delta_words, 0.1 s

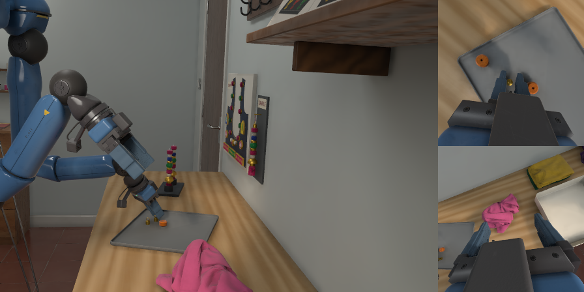R -156 199 889, 70 71 -2, -3 0 -100, 94. L -190 481 1414, 44 82 37, 65 0 -76, 21. Camera 515, 1 16 99, 100 -5 0

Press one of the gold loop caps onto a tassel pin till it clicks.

R right 0 L right 0 tipaway 0 close 21
